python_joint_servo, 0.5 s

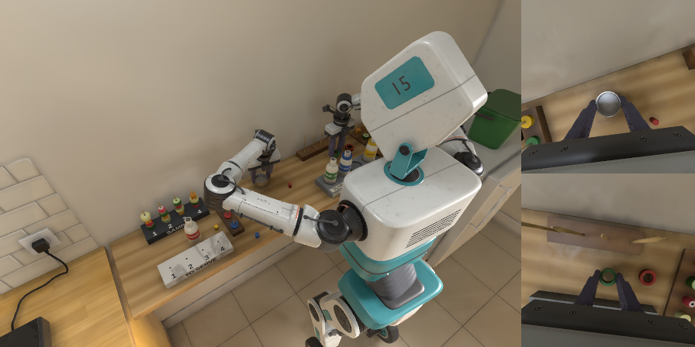R joints 109 28 -116 86 -72 74 -135, 516 -153 3, 0 0 -100, 11 -99 0, 39. L joints 106 48 -108 104 -93 72 -127, 522 223 15, 26 -2 -97, -8 -100 0, 57. Torso joints 359. Base. Camera -282 566 921, 65 -28 -71, -43 -90 -4
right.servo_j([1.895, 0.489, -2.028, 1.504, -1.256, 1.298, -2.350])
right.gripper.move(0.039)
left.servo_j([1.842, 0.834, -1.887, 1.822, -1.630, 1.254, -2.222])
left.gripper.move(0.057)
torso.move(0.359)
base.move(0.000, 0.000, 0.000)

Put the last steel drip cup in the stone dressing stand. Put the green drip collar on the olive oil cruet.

right.servo_j([2.080, 0.690, -2.001, 1.597, -1.183, 1.475, -2.451])
right.gripper.move(0.029)
left.servo_j([1.898, 0.642, -1.771, 1.860, -1.517, 1.325, -2.293])
left.gripper.move(0.047)
